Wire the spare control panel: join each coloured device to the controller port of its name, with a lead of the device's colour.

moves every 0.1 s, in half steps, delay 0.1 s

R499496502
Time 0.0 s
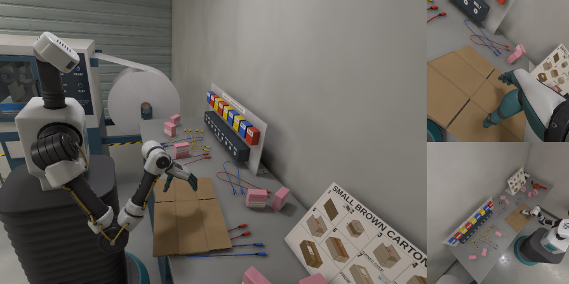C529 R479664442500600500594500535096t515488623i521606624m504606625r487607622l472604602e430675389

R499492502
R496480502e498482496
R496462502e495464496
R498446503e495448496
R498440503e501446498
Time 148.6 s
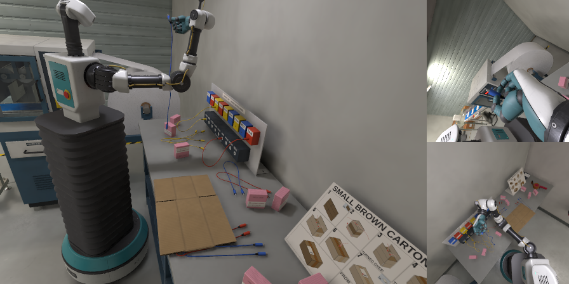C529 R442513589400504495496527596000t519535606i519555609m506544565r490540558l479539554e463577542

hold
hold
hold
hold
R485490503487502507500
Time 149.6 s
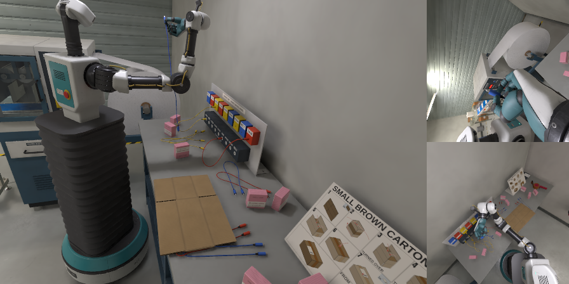C529 R435517592401490497491555583000t519535606i519555609m506544565r490540558l479539554e463580544

R483614499455498508500
R491618493461496505500
R498614480463496504500
R503612467465496503500
R510606452465498503500
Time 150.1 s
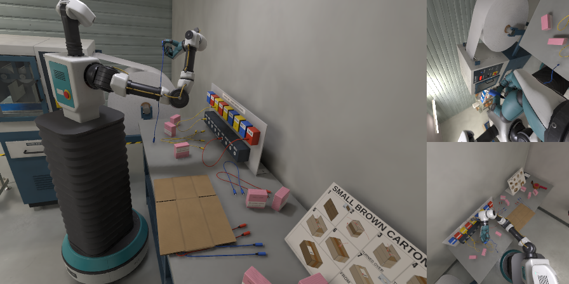C529 R433546590402481500485580557000t519535606i519555609m506544565r490540558l479539554e464596530

R517602440466498501500
R525596436469500501500
R532594439469502501500
R542596444470502502500
R547596450473504505500
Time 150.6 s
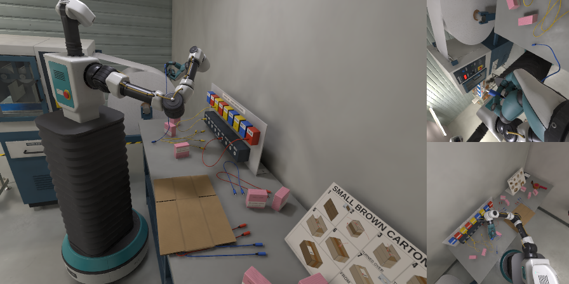C529 R439573576402479506482593532000t519535606i519555609m506544565r490540558l479539554e463594499

R553596455476508504500
R558594459479510504500
R562594463482512504500
R564592464483514502500
R565590462484518498500
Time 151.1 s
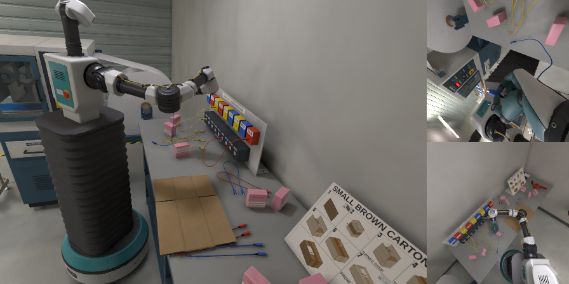C529 R455597565405476518479596516000t519535606i519555609m506544565r490540558l479539554e459582485

R566588461484520495500
R569586457483522492500
R569582455482522491500
R571576451480524487500
R574570451478526483500
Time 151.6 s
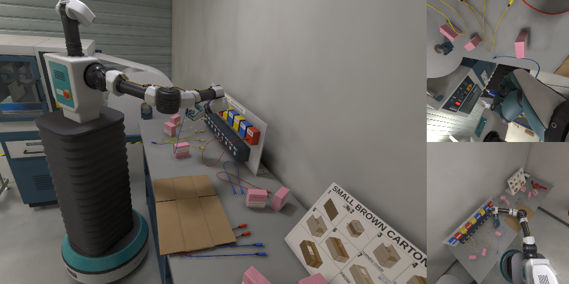C529 R473620555409484538485599505000t519535606i519555609m506544565r490540558l479539554e459583484

R579562450472528478500
R583556453466530476500
R583548459460530474500
R581542462457530471500
R575544460452530470500
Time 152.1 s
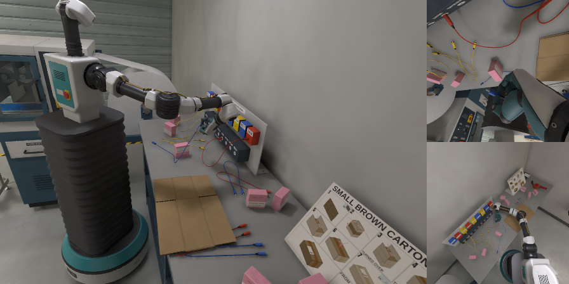C529 R496637543422516560503598478000t519535606i519555609m506544565r490540558l479539554e459589485

R568548459452530470500
R557550466453528469500
R547550476453526466500
R540548491457526461500
R536550506462526458500
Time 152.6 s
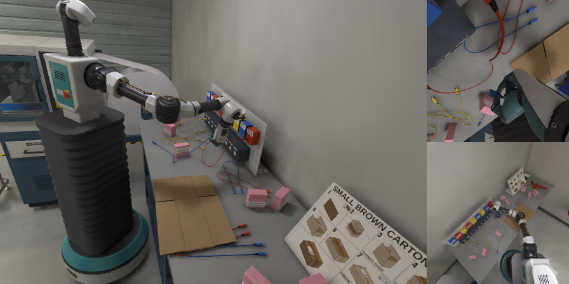C529 R513652534447560560517577439000t519535606i519555609m506544565r490540558l479539554e458595487

R537554511467526454500
R540558511473526451500
R545556507479526448500
R543552506484524449500
R539546508485522450500
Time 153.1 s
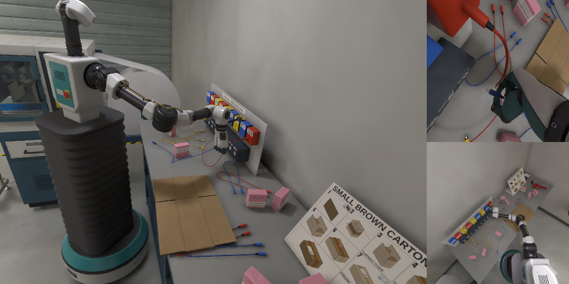C529 R526668535491587549527550418000t519535606i519555609m506544565r490540558l479539554e455605487

R533538510486520456500
R523528513488518463500
R515522517489516469500
R506514518491514475500
R502508517494510482500
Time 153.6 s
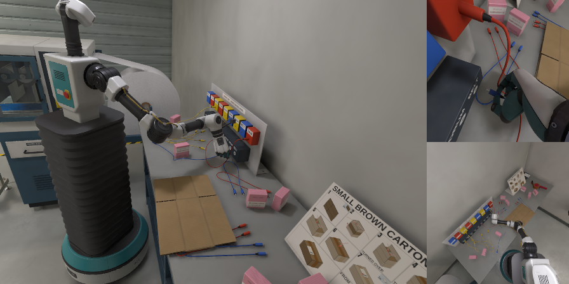C529 R535677537527589538527531409000t519535606i519555609m506544565r490540558l479539554e447625495

R500502510
hold
hold
hold
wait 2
R500494503
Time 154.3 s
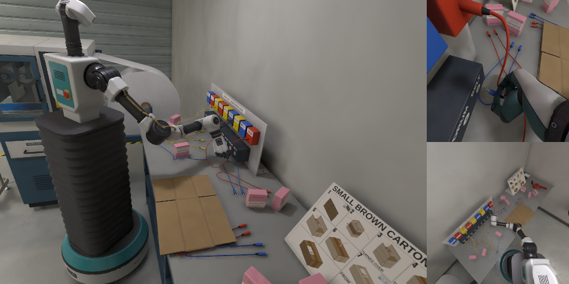C529 R535679538533588535526528407000t519535606i519555609m506544565r490540558l479539554e445630499

hold
hold
hold
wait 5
R503498500500496497500
R507498501500492497500
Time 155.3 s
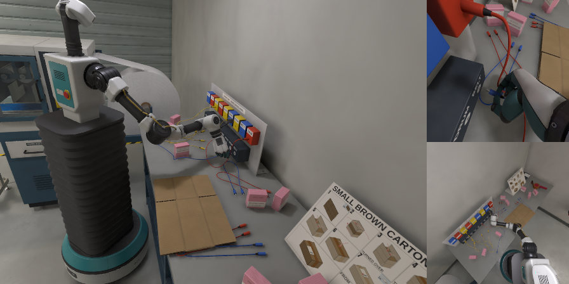C529 R536678539533588535526528407000t519535606i519555609m506544565r490540558l479539554e445630500

R510498503501490498500
R510498503501490498500
R509498505
R509498505
R508496506
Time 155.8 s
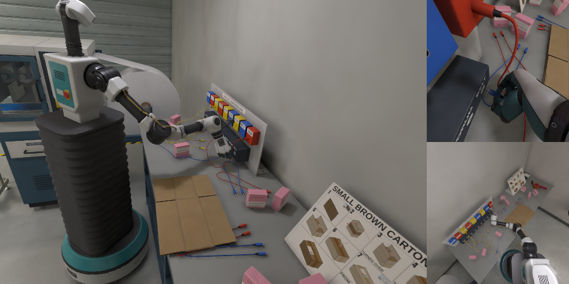C529 R538679539532587538532527409000t519535606i519555609m506544565r490540558l479539554e446629500

R506496505
R506494505
R506492505
R508492506
R509490507
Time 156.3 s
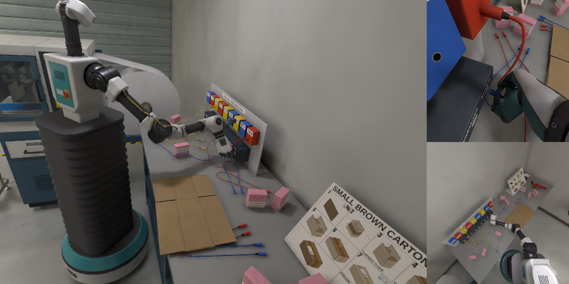C529 R540679540532587538532528409000t518535606i519555609m506544565r490540558l479539554e446630504

R513490510
R515492510
R517492511
R517492511
hold
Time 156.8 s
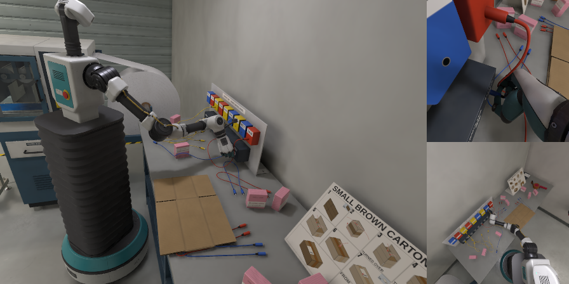C529 R542678541532587538532527409000t517536606i518556609m506544565r490540558l479539554e447630508

hold
hold
R504494508
R498494506
R495496503
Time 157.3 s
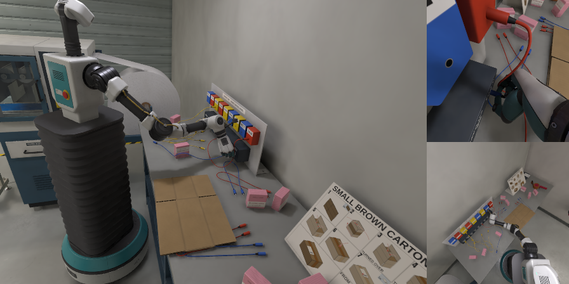C529 R543678541532587537532527409000t516536606i518556609m506544565r490540558l479539554e447630508

R493494502
R493494502
hold
R495494503
hold
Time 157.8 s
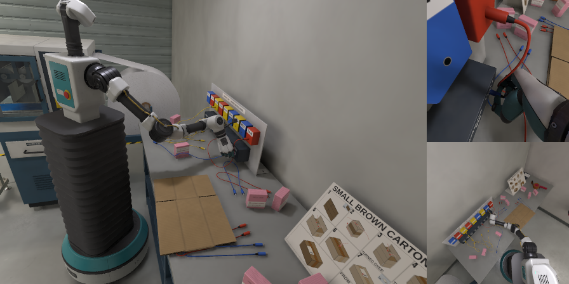C529 R542678541532587538532527409000t518536606i518556609m506544565r490540558l479539554e447630506

hold
Rt500496499i502495494m500500506r499502506l500500504
Rt499488501i498514498r500500508
R498494503t499487501i498517497m500500506
Rt499491501i498517499m500500505r500499503l500500502
Rt500499500i500503501
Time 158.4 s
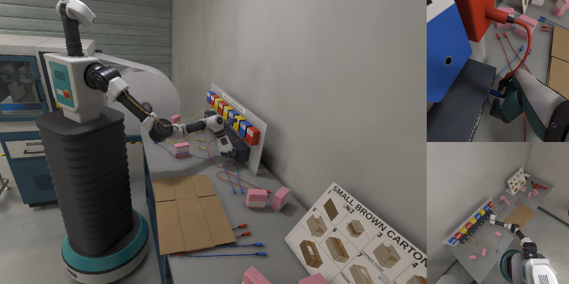C529 R542678541532587538532528410014t517526607i518566607m506543571r490540565l479538558e447630506

Rt500503500i500496502
Rl500501501
Rt500502500
hold
hold
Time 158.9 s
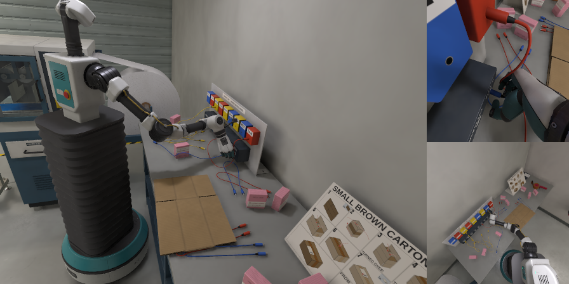C529 R542678541532587538532527409014t517526607i517568608m506543574r490540566l478539559e447630506

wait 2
R495490496502498504500
R495480491506494515500
R492464484511488524500
R484452482517484534500
R468448483518482539500
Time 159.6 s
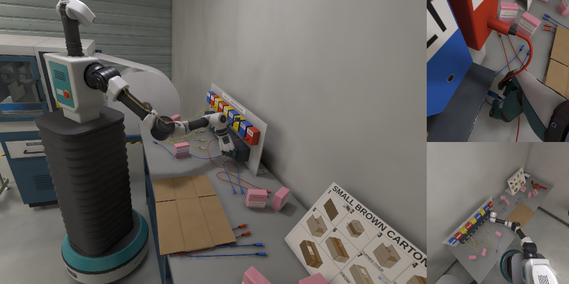C529 R541674539519588544534536413014t517526607i517568608m506543574r490540566l478539559e449625502

R454446484517480544500
R439446487514480547500
R427446489515480550500
R419446493519476553500
R415442495526472558500
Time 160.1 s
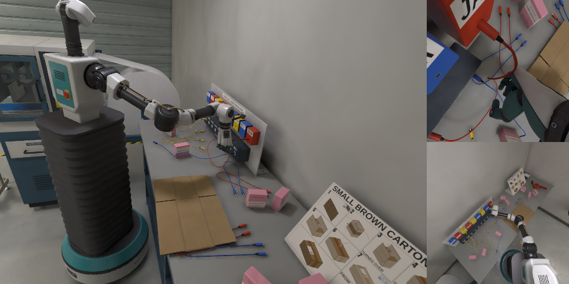C529 R526661537477580556528560425014t517526607i517568608m506543574r490540566l478539559e456606490

R418438504537468557500
R422438515548464553500
R422440525554464545500
R413438533556464539500
R404438542554464535500
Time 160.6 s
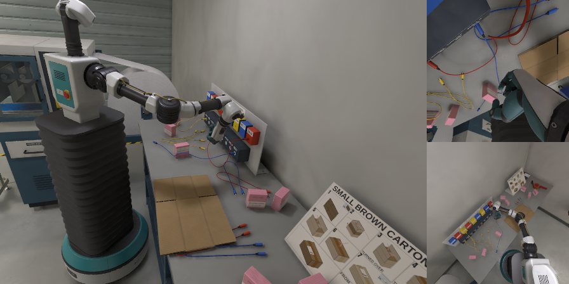C529 R505645540432537564511591460014t517526607i517568608m506543574r490540566l478539559e458595488

R393440549553464534500
R387456556550462524500
R383480566550458511500
R383508571546456496500
R388530572544456483500
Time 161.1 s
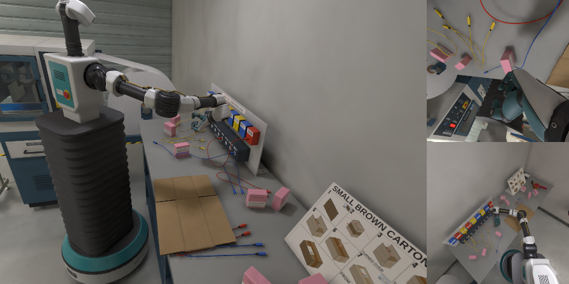C529 R477634554409497542498600504014t517526607i517568608m506543574r490540566l478539559e458587484

R389548570542460472500
R394560567540462465500
R397570564538466458500
R400576559539468454500
R404576552538470451500
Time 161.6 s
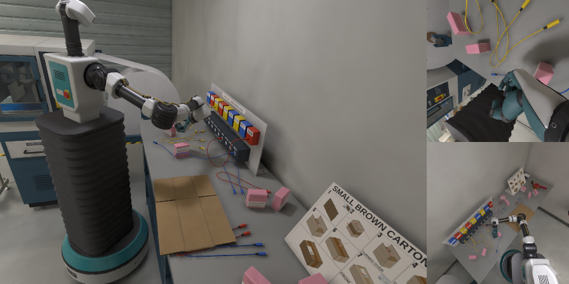C529 R450649569402514510517590541014t517526607i517568608m506543574r490540566l478539559e455601484

R410574544537472450500
R418568537534476450500
R424562529534480453500
R433554521534484453500
R440550514533486452500
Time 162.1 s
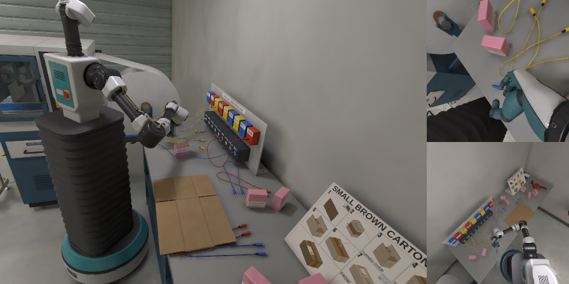C529 R429669578415553499536560572014t517526607i517568608m506543574r490540566l478539559e441624482

R450546509531488451500
R458544508531488448500
R471538508529492447500
R484536510527496450500
R495530509522498456500
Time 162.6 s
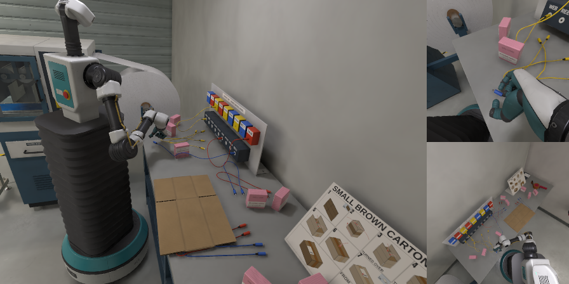C529 R420681580445583511546519587014t517526607i517568608m506543574r490540566l478539559e410645479

R501524506516498464500
R502514504509498476500
hold
hold
hold
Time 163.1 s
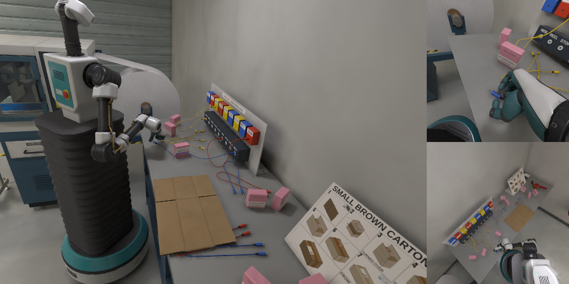C529 R421686581464591519547500588014t517526607i517568608m506543574r490540566l478539559e389651481

hold
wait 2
R499500504
R499500507
hold
hold
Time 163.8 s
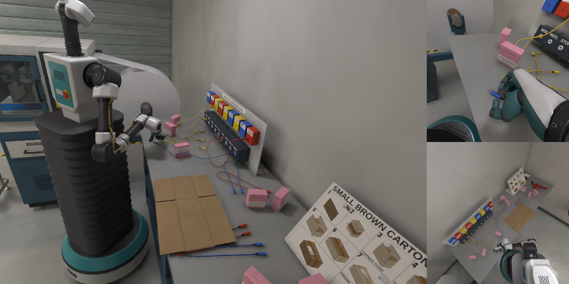C529 R421686582464591519547500588014t517526607i517568608m506543574r490540566l478539559e389651482

R499500502
hold
R499502502500502500500
R502516504500506500500
R507532508500510500500
R507536511
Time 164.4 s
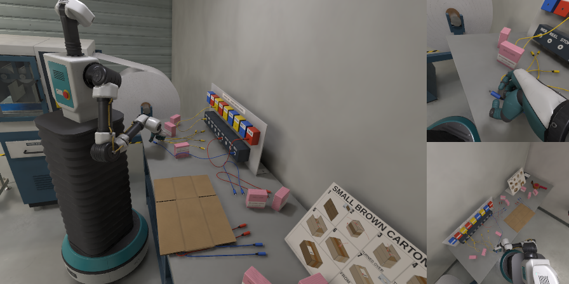C529 R421688582464591520548500588014t517526607i517568608m506543574r490540566l478539559e387652482

R505528509
R504520508
R502516507
R501510506
R501506506
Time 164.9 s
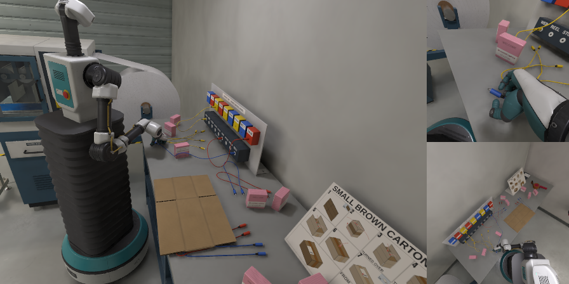C529 R423695584465591521551500586014t517526607i517568608m506543574r490540566l478539559e385653485

Rt500501499i501497499m500500499
Rt500506498i501493497m500500497r500501498l500500498
Rt500510497i502490496r500500497l501500497
Rt500508498m500500497r500500497
Rt499495503i499506503m500500502r500500502l500500502
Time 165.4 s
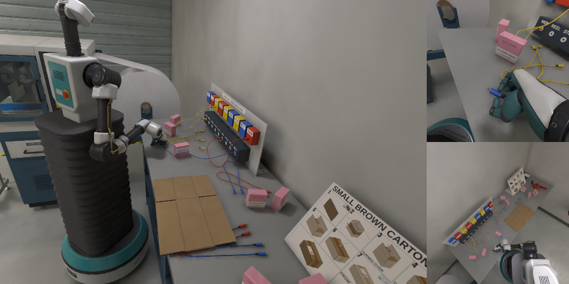C529 R423696584465591521551500586006t518531604i518561605m507543572r490540564l479539558e385653486

Rt499497502i499500502
Rt500507498i501491497m500501500r500501500l500501500
R497502500498500499500t502517492i504481490m500500497r500500497l501500497
R499500502t503525486i505477485r500500497l501500497
Rt503525485i505477484m500500497r500500497l501500498
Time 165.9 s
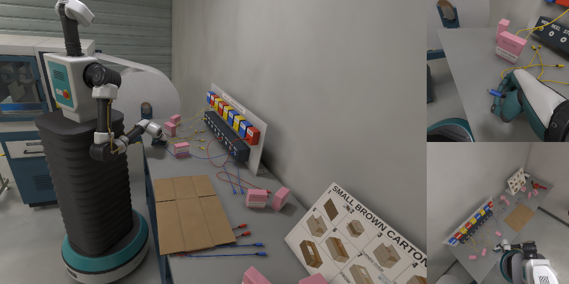C529 R423696584465591521551500586001t518535604i519557605m507544571r490541564l479540558e384653486

Rt503525484m500500497r500500497l500500498
Rt504525483i506476482m500500497l500500498
Rm500500497r500500497l500500498
Rm500500497l500501498
hold
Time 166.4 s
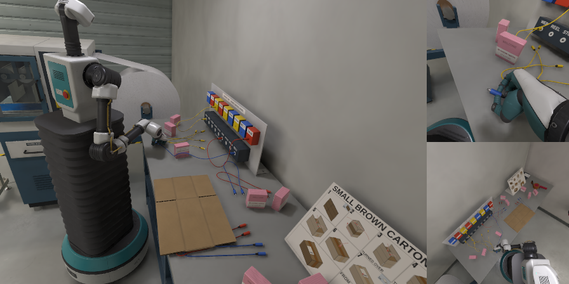C529 R423695584465592521551500586000t518536605i519557607m507543567r490540560l479540554e384653486

Ri506475481m500500498r500501498l502498501
Rt503524483
hold
hold
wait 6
R507482498491504498500
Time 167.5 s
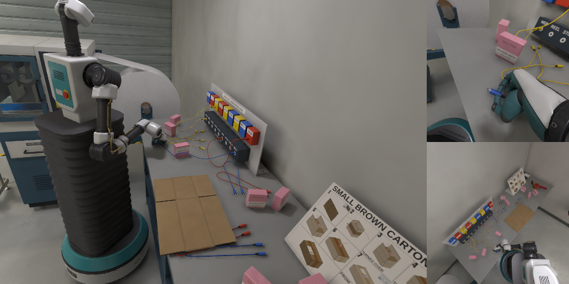C529 R423695584465592521551500586000t518537605i519557607m507543564r491541557l480538554e384653486

R519460492479510494500
R544438486471518485500
R566428481466522478500
R580422479467526471500
R586420478467526467500
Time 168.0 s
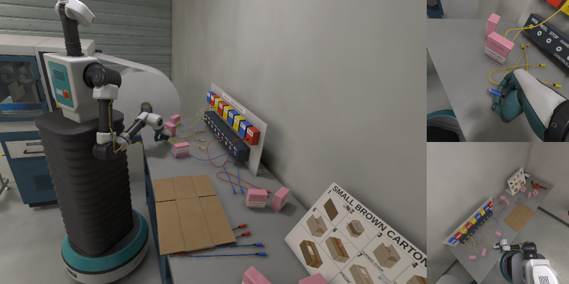C529 R431686580475597508560509579000t518537605i518557607m507543564r491541557l480538554e387656492

R581420475470526467500
R577416474474526465500
R570410469477528462500
R563406465476528459500
R552404462476528459500
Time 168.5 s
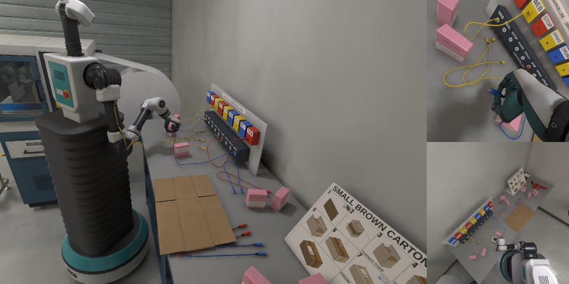C529 R453665573504599487580505560000t518537605i518557607m507543564r491541557l480538554e395659508

R544400461476528459500
R536398457476528459500
R533396455479528458500
R531396453482528458500
R531396453482526458500
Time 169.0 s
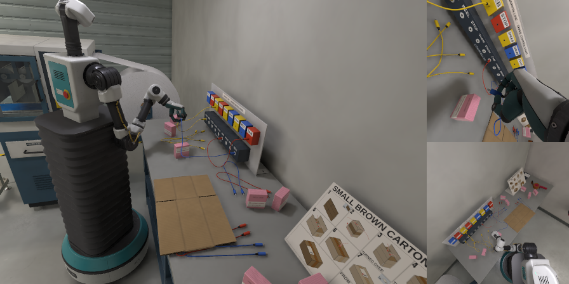C529 R465640561531588465590484540000t518537605i518557607m507543564r491541557l480538554e398659525

R529396454484524459500
R529394454486522459500
R530396455489522459500
R533398457492522458500
R542400462495522458500
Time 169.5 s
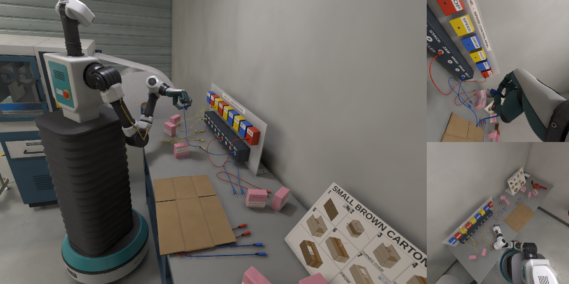C529 R474614548550568447586455524000t518537605i518557607m507543564r491541557l480538554e413655527

R555404469497522455500
R570414479502522456500
R584426484506522459500
R597450487516520467500
R605476489527518473500
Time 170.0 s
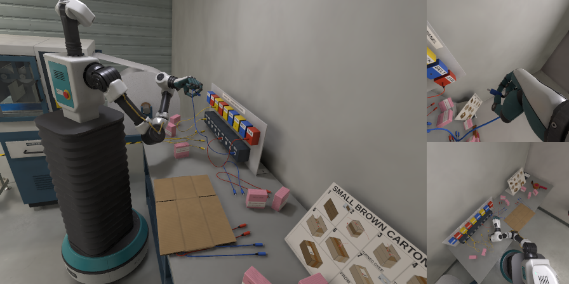C529 R491591540560548436567426508000t518537605i518557607m507543564r491541557l480538554e437641515

R606510491536518480500
R601540495543516488500
R590566499546512496500
R580580502551510499500
R567590502555510505500
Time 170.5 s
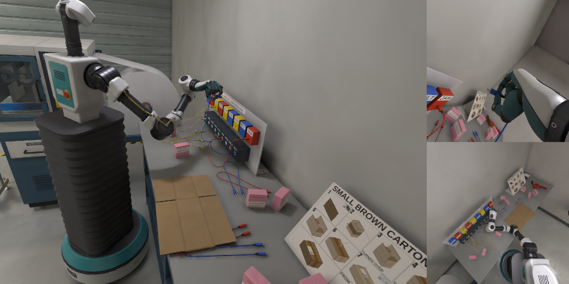C529 R517596538558558443554420474000t518537605i518557607m507543564r491541557l480538554e447630512

R559596503556510506500
R550598501557512509500
R543596501558514510500
R533590500559516513500
R524584501557518514500
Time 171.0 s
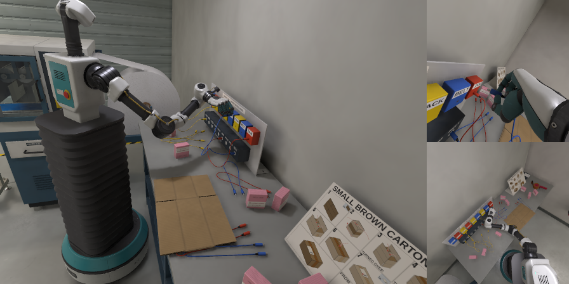C529 R533621539549582472553446435000t518537605i518557607m507543564r491541557l480538554e448629514

R517572501554520515500
R512562501554522515500
R509550505555522518500
R511540506551522519500
R514526508545522520500
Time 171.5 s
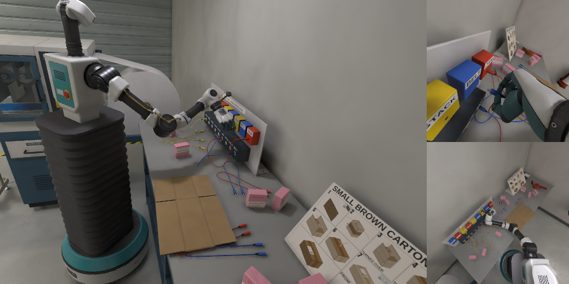C529 R538641541535593508543492410000t518537605i518557607m507543564r491541557l480538554e451625510

R517518508539520518500
R517508508530516513500
R511504506521512509500
R503500505512506504500
hold
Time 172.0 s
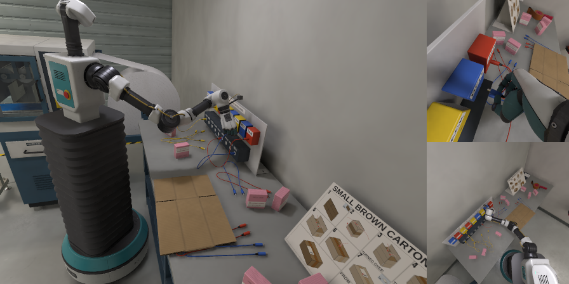C529 R542646544526591532526526407000t518537605i518557607m507543564r491541557l480538554e455619512

hold
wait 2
R497496498
R497494495
hold
hold
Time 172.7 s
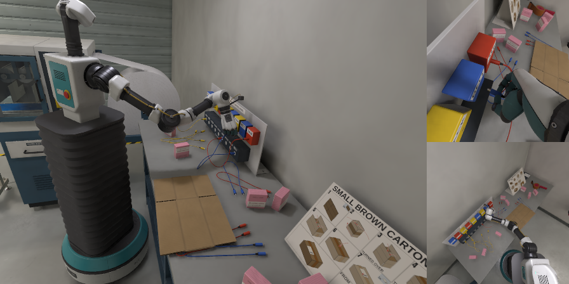C529 R542646544526591534526527407000t518537605i518557607m507543564r491541557l480538554e455619511

R496496499
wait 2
R502496501500496500500
R506496505500492500500
R509494507501492498500
R509494507501492498500
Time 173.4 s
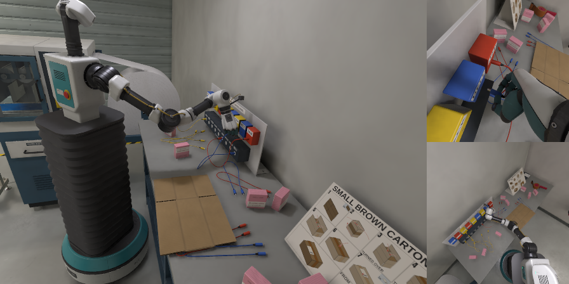C529 R543646544525591535528527408000t518537605i518557607m507543564r491541557l480538554e455618511

R508496506
R506496505
R506496505
R505496504
R503496502
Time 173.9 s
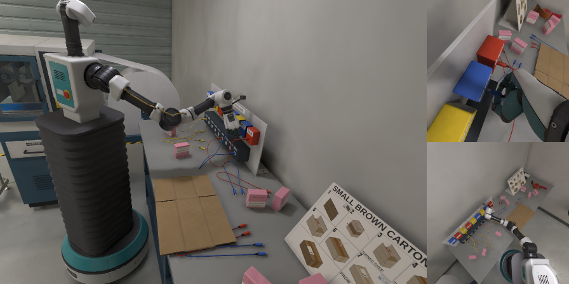C529 R545646545524590536531528409000t518537605i518557607m507543564r491541557l480538554e456618515

hold
hold
hold
R499494502
hold
